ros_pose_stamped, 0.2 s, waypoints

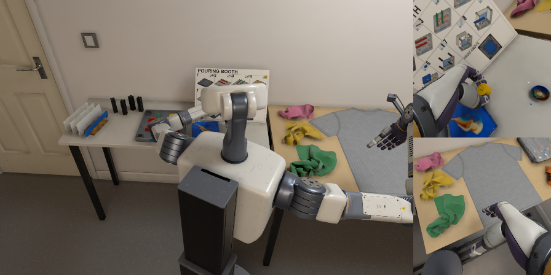R 541 -392 1074, -24 49 -84, 85 -31 -42, 96, tips 15 -12 123, 21 106 124, 4 106 125, -13 107 122, -28 104 102. L 643 287 858, 0 1 -100, -98 -18 0, 24, tips 15 -28 124, 24 -67 125, 6 -66 125, -10 -40 60, -21 -40 54. Base. Camera -534 -234 1846, 67 37 -65, 48 -88 -1
right_pose: {position: {x: 0.5409, y: -0.3920, z: 1.0743}, orientation: {x: -0.809, y: -0.515, z: -0.032, w: 0.280}}
right_gripper: {position: 0.0960}
right_thumb: {thumb_x: 0.0150, thumb_y: -0.0121, thumb_z: 0.1231}
right_index: {index_x: 0.0211, index_y: 0.1057, index_z: 0.1242}
right_middle: {middle_x: 0.0040, middle_y: 0.1064, middle_z: 0.1253}
right_ring: {ring_x: -0.0125, ring_y: 0.1067, ring_z: 0.1216}
right_little: {little_x: -0.0281, little_y: 0.1044, little_z: 0.1022}
left_pose: {position: {x: 0.6432, y: 0.2868, z: 0.8576}, orientation: {x: -0.768, y: 0.641, z: 0.001, w: 0.004}}
left_gripper: {position: 0.0242}
left_thumb: {thumb_x: 0.0151, thumb_y: -0.0278, thumb_z: 0.1241}
left_index: {index_x: 0.0238, index_y: -0.0674, index_z: 0.1251}
left_middle: {middle_x: 0.0065, middle_y: -0.0665, middle_z: 0.1252}
left_ring: {ring_x: -0.0095, ring_y: -0.0401, ring_z: 0.0599}
left_little: {little_x: -0.0213, little_y: -0.0400, little_z: 0.0543}
base: {forward: 0.0000, left: 0.0000, turn_left: 0.000}

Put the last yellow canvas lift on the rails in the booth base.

right_pose: {position: {x: 0.5404, y: -0.3919, z: 1.0745}, orientation: {x: -0.809, y: -0.515, z: -0.032, w: 0.280}}
right_thumb: {thumb_x: 0.0149, thumb_y: -0.0120, thumb_z: 0.1231}
right_index: {index_x: 0.0211, index_y: 0.1056, index_z: 0.1243}
right_middle: {middle_x: 0.0039, middle_y: 0.1063, middle_z: 0.1253}
right_ring: {ring_x: -0.0126, ring_y: 0.1067, ring_z: 0.1216}
right_little: {little_x: -0.0281, little_y: 0.1043, little_z: 0.1022}
left_pose: {position: {x: 0.6328, y: 0.3195, z: 0.8946}, orientation: {x: -0.803, y: 0.596, z: -0.001, w: -0.001}}
left_gripper: {position: 0.0092}
left_thumb: {thumb_x: 0.0162, thumb_y: -0.0415, thumb_z: 0.1202}
left_index: {index_x: 0.0227, index_y: -0.0598, index_z: 0.1233}
left_middle: {middle_x: 0.0062, middle_y: -0.0587, middle_z: 0.1224}
left_ring: {ring_x: -0.0095, ring_y: -0.0411, ring_z: 0.0569}
left_little: {little_x: -0.0213, little_y: -0.0410, little_z: 0.0523}
base: {forward: -0.0001, left: 0.0002, turn_left: 0.000}
